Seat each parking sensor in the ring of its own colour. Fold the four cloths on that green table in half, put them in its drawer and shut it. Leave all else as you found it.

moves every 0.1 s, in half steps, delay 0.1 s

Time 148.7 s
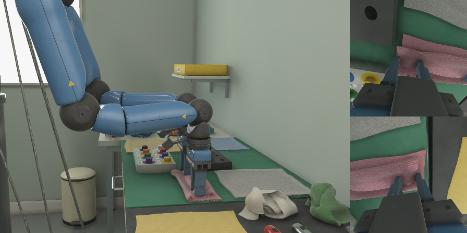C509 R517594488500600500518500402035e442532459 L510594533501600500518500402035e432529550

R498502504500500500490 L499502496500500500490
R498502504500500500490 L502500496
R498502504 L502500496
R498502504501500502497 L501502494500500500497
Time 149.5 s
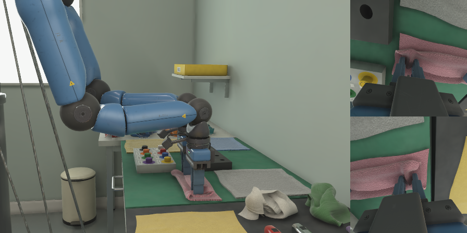C509 R516594490500600501518501402016e442532460 L510594531501600500518500402016e432529549

R498504504500500500495 L502502496500500500495
R498504504 L502500496
R498502504500500500493 L500500497501500502494
R499502506500500500493 L502502496498500501494
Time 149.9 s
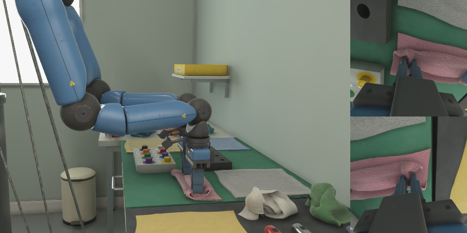C509 R516594490501600500518500402010e442532460 L510594530501600500518500402006e433529549

R496506505500500503495 L500502497
R496506505 L502502496500500500500
R496506505 L501502494
R495508504 L501500494500500500490
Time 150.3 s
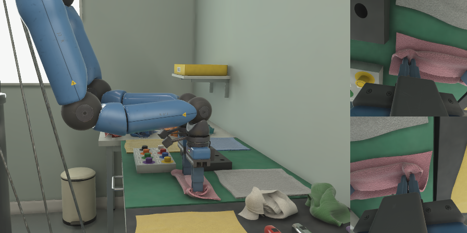C509 R516594492500600500518500402007e443532461 L511594530500600500518500402005e433529549

hold
R494508502501500502500
hold
R496506501501500502509
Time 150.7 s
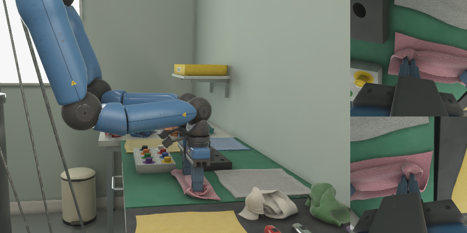C509 R516594492501600500518500402007e443532461 L511594529500600500518500402004e433528549

R496504501
R494502499500500503521
R495502496
R498502491501498502527
R502498489
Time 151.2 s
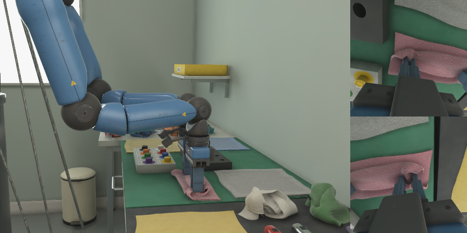C509 R516594492500600500518500402027e442532461 L511594529500600500518500402004e433529549

R502494486500500500505
R502490486
R504486489500500500497
R512482496
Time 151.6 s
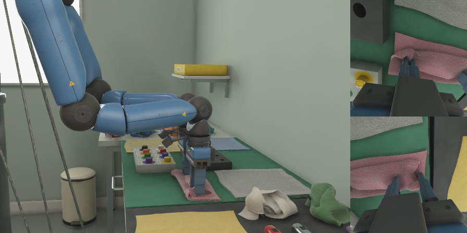C509 R516593489500600500518500402045e442532460 L511594529500600500518500402004e433529549

R520482500
R514488502
hold
R500500500
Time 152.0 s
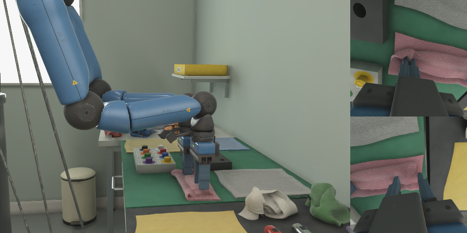C509 R519589488500600500518500402042e444531460 L511594529500600500518500402004e433529549

hold
R500500500500500500503
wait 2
R497488500 L496492498
R493478498 L492480499
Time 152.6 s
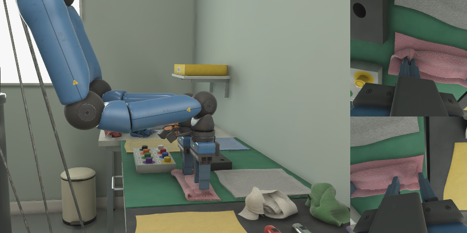C509 R519589488500600500518500402045e444531460 L511594529500600500518500402004e433529549

R493474498 L490476497
R490476497 L489476498
R486484498 L483484498
R482492499 L475494496
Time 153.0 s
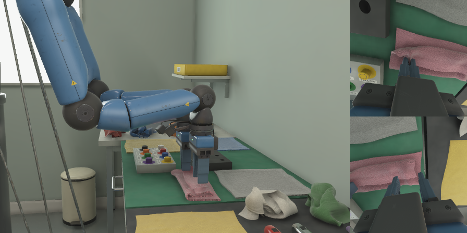C509 R518584488500600500518500402045e443532460 L509590529500600500518500402004e431529549

R480496497 L470498497
R479498496 L470498497
R479498496 L469498496
R479498496 L471498494
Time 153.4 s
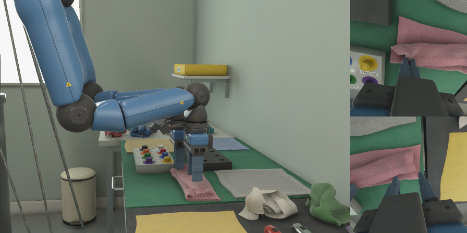C509 R514583487500600500518500402045e439533458 L503589528500600500518500402004e426531550

R479498496 L470500497
R480498497 L470500497
R480498497 L470498497
R478500497 L470498497
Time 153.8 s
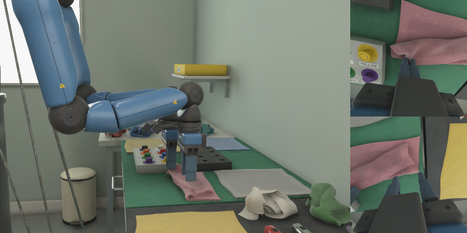C509 R509582486500600500518500402045e435534457 L496588527500600500518500402004e420533551

R479498496 L472498496
R480498497 L472498496
R489498498 L483498498
L494500499
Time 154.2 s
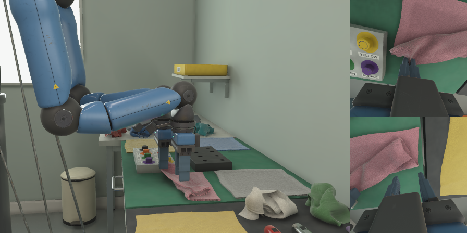C509 R505582486500600500518500402045e431534456 L490588526500600500518500402004e414534552

R500500500
hold
R500500500500500500491
R507504502
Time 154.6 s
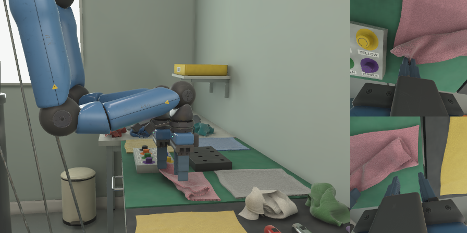C509 R504582486500600500518500402045e431534456 L489588526500600500518500402004e414534552

R516510505500500500482
R522512506
R522512506500500500473
R521512504
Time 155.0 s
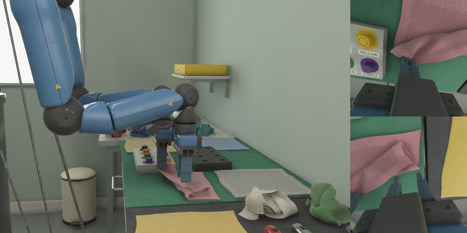C509 R507584487500600500518500402031e434534457 L489588526500600500518500402004e414534552

R519512506500500500492
R519512506
R520512507500500500491
R520512507
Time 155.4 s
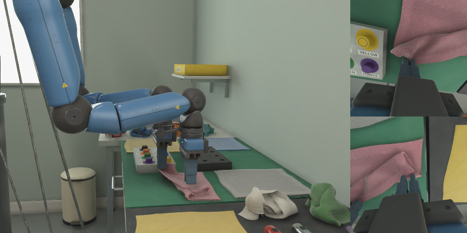C509 R512587488499600500518500402009e438533458 L489588526500600500518500402004e414534552

R519512506
R512510503
R503512500
R500512500
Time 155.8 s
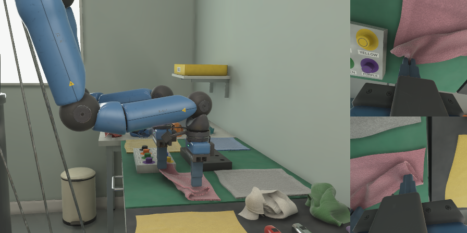C509 R516590489499600500518500402000e442532460 L489588526500600500518500402004e414534552

R499512498
R500512500
R500514500
R500512500
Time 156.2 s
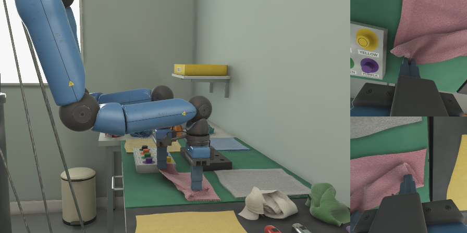C509 R516593489499600500518500402000e442532460 L489588526500600500518500402004e414534552

R498512501
hold
R500504500
hold
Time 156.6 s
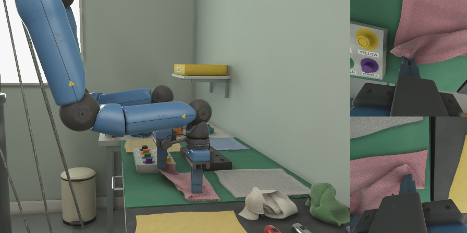C509 R516594489500600500518500402000e442532460 L489588526500600500518500402004e414534552

hold
R490504497 L497502500
R482504493 L496504498
R476504491500500500500 L496504498
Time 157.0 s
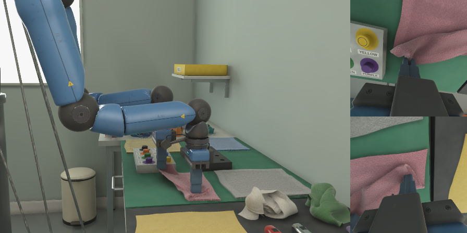C509 R515594489500600500518500402000e441532459 L489588526500600500518500402004e414534552

R474504489 L493504498
R474504489 L493504498
R474504489 L493502498
R474506489 L495502496
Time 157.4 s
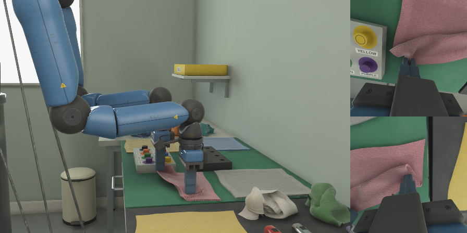C509 R511594487501600501518500402000e436533458 L488589526500600500518500402004e413534552

R476506491 L496504498
R477504490 L494506499
R478504491 L493504498
R478504491 L493504498
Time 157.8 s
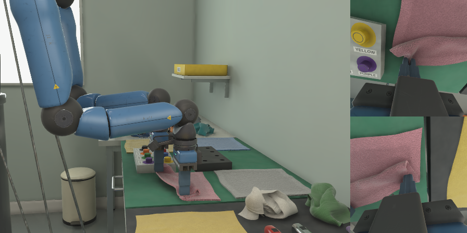C509 R506595485501600501518500402000e432534456 L487590526500600500518500402004e412534553

R478504491 L493504498
R480504493 L495504496
R480504493 L495504496
R480504493 L494504499
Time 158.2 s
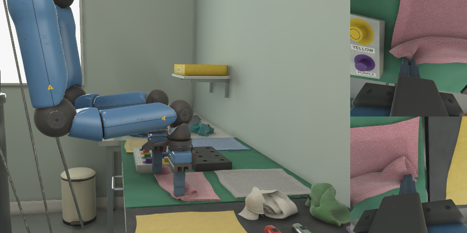C509 R503595484501600501518500402000e428535454 L485591525500600500518500402004e411535553

R481504494 L494504499
R488502497
hold
hold
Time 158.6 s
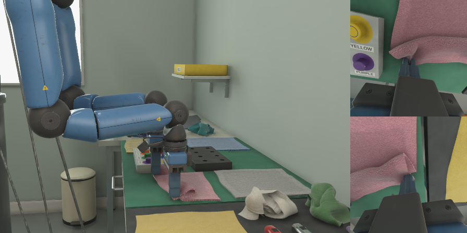C509 R500595483500600500518500402000e425535453 L484592525500600500518500402004e410535553

hold
R492502499 L497500500
R484504495 L493502498
R481504494 L492502499
R481502494 L492502499
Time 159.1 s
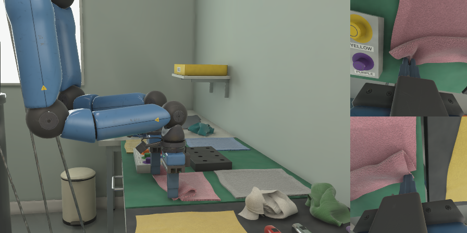C509 R498596482500600500518500402000e424535453 L484592525500600500518500402004e409535553

R479502496 L492502499
R481502494 L493502498
R481502494 L490502497
R478502494 L486502498
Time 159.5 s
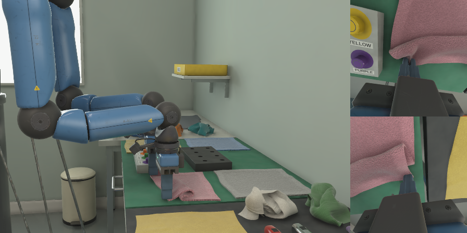C509 R494596481500600500518500402000e420535451 L482593524500600500518500402004e408535554

R476502495 L485502496
R475504496 L485502496
R475504494 L483502498
R475504494 L483502498
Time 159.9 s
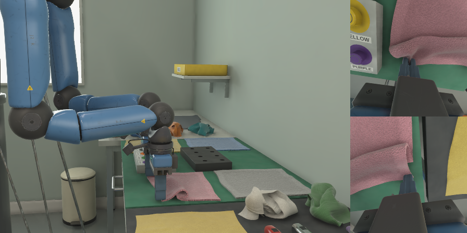C509 R489596480500600500518500402000e416535449 L479593524500600500518500402004e405535555

R474504495 L483502498
R474502495 L480502497
R472504493 L479500496
R474504495 L479500496
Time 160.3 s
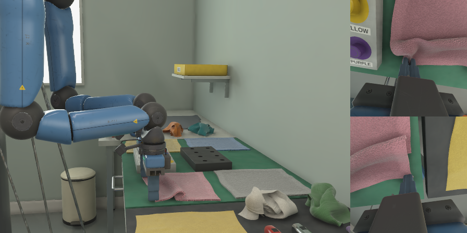C509 R485596479501600500518500402000e411535447 L475594523500600500518500402004e402535556

R474502495 L479500496
R474502495 L479502496
R474504495 L479500496
R474504495 L479500496
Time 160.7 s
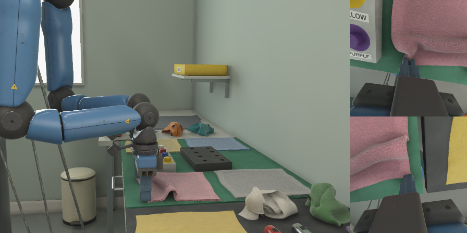C509 R479596478501600500518500402000e406534445 L471594522500600500518500402004e399535557

R474502495 L478502497
R474502495 L479502498
R474504495 L480500497
R476504495 L482500496
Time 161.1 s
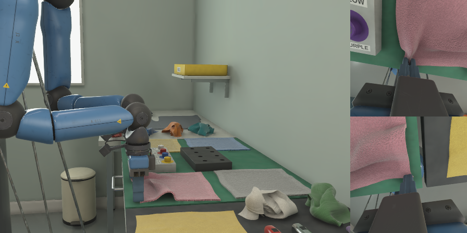C509 R474596477501600500518500402000e402533443 L466594521500600500518500402004e396535559

R482502496 L488500497
hold
hold
hold
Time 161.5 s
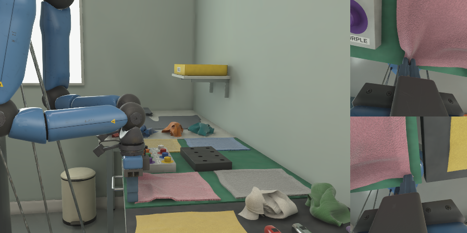C509 R471596476501600500518500402000e399532441 L464595521500600500518500402004e394535560

hold
R490504497 L500504500500500500512
R484504495 L500506500500500500524
R484502495 L498506504
R488502497 L497504510500500500536
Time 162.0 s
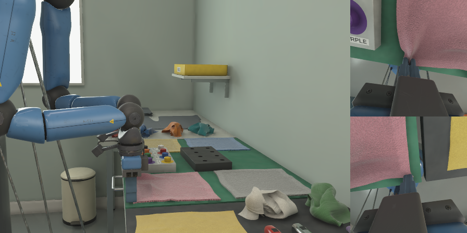C509 R470596476501600500518500402000e398532440 L464595521500600500518500402004e394535560

R494496499 L497502512
R497488500500500500510 L497502512500500500515
R501482502 L497500512
R507476502498500501520 L498492511
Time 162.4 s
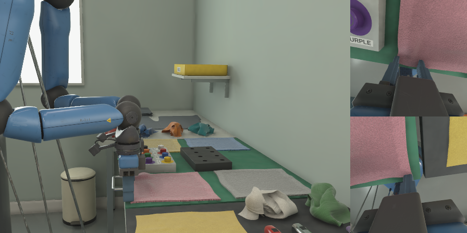C509 R468595475500600500518500402000e397532439 L463596523500600500518500402044e393535561

R515470506 L503474508
R520464510500500500524 L510454503
R521460512 L513446500
R520462510 L511448502
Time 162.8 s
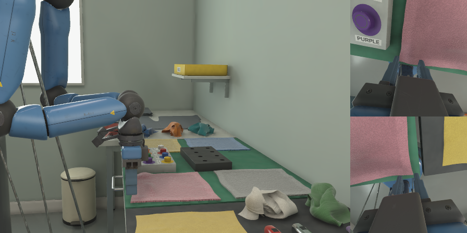C509 R471589477500600500518500402030e400532441 L464590525500600500518500402044e392535561

R512476506 L506468501
hold
hold
hold
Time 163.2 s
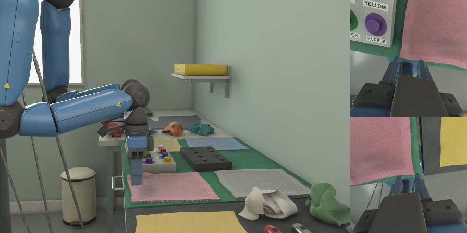C509 R474583478500600500518500402030e403533442 L465583525500600500518500402044e394535560

R507498502500486500500 L508496501500516500500
R515496504500472500503 L517494502500530500500
R521494504500466500500 L520494503500534500500
R519494506500466500500 L517496502500534500500
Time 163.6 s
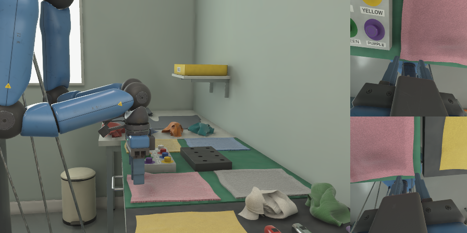C509 R475583479500600500528500404030e404534443 L467583525500600500507500400044e396535559

R516494505500466500500 L517494502500534500500
R515494504500466500505 L517494502500534500500
R517494502500466500500 L517494502500534500500
R518494504500466500500 L518494504500534500500
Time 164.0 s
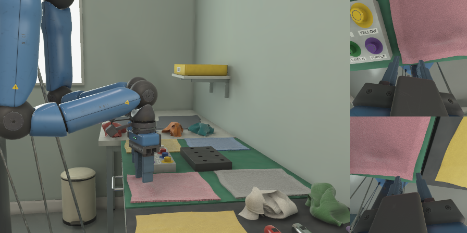C509 R479582480500600500552500415035e408534445 L471581526500600500481500402044e399535557

R518494504500466500500 L518494504500534500500
R518494504500466500500 L518494504500534500500
R518494504500466500500 L517494502500534500500
R518494504500466500503 L517494502502534499500
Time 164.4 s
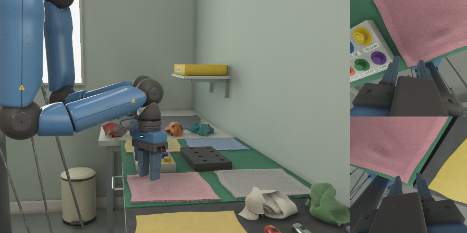C509 R483581480500600500573500431035e411535447 L475580527500600500456500410044e402535556

R515494504500466500500 L517494502502534499500
R516494505500466500504 L517494502500534500500
R518494504500466500500 L518494504500532500500
R518494504500466500506 L518494504500532500500
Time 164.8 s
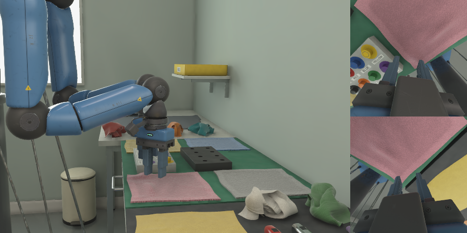C509 R487579481500600501588500453035e415535449 L479579527500600500434500425044e405535555

R518494504499466498500 L518494504500534500500
R517494502499468498500 L517494502500534500500
R515494504500468500500 L517492502500534500500
R518492504500466500500 L517492502500534500500
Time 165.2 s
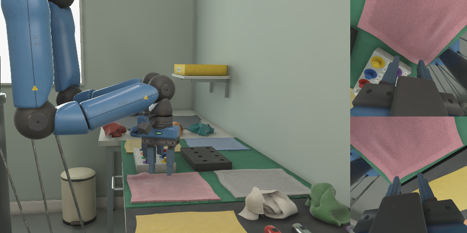C509 R491578482500600500597500477041e419535451 L483578528500600500417500444044e409535554

R518494504500466500500 L518494504500534500500
R518494504500466500503 L518494504500534500500
R516494505500466500500 L517494502502534499500
R515494504500468500500 L517494502502530499500
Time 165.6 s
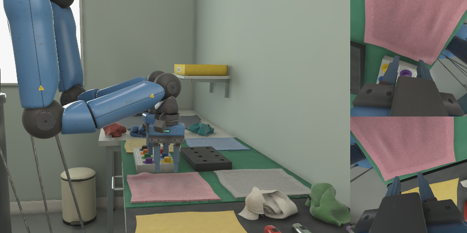C509 R495577483500600500600500503041e423535452 L487576529500600500405500468044e412534553

R510496503500480500500 L511496502500518500500
R503498500
hold
L497500500500500500500
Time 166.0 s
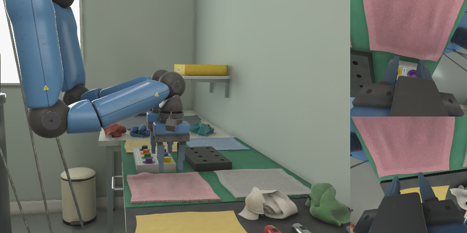C509 R497576484500600500598500518044e425535453 L489576529500600500402500482044e414534552

hold
hold
hold
R504522502 L503522498
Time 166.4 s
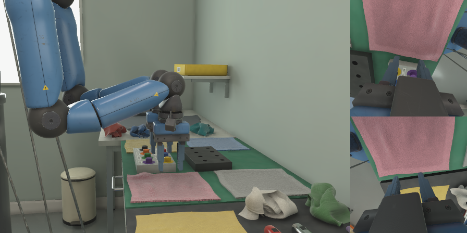C509 R497576484500600500598500518044e425535453 L489576529500600500402500482044e414534552

R505546504500500500497 L506544495500500500497
R508554504 L509554496
R508552504 L509554496
R508552504 L506552495
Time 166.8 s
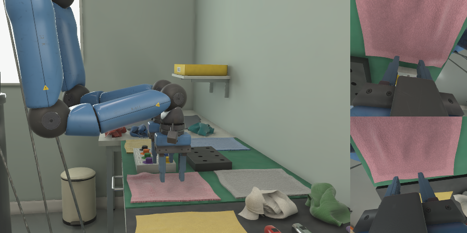C509 R498586484499600500598501518041e425535453 L490585528499600500402499482044e415534552

R507550502 L506548495
R504534502 L503534498
R501518502 L502520499
R500512500 L500514500
